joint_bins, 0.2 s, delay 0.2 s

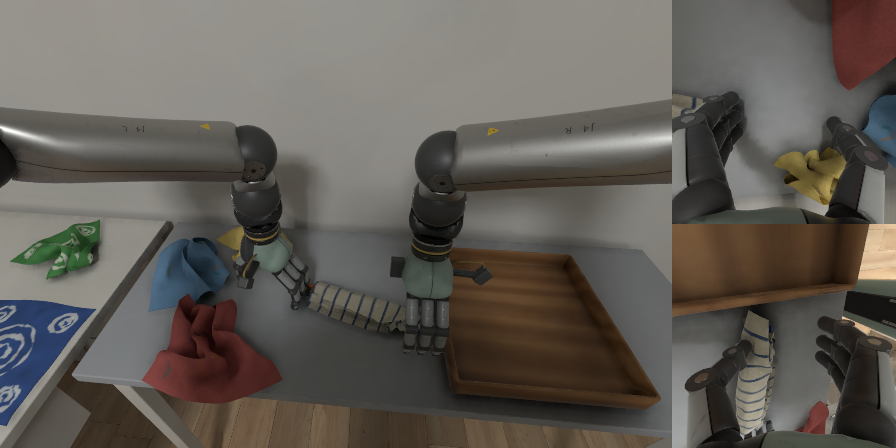R joints 114 20 -121 100 -68 33 -13, 465 -106 46, -27 0 -96, -96 0 27, 75, tips 0 -47 145, 23 46 147, 0 45 147, -23 46 147. L joints 107 30 -115 99 -73 11 55, 544 174 22, 1 3 -100, 20 98 3, 100, tips 0 60 145, 23 -58 147, 0 -57 147, -23 -58 146. Torso joints 617. Base. Camera 140 8 552, 75 7 -66, 9 -100 0

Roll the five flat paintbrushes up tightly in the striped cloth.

127 128 128 128 128 127 128 153 128 128 128 128 128 128 128 128 128 128 128 128 128 128 128 128 128 128 128 203 128 128 128 128 128 128 128 128 128 128 128 128 128 128 128 128
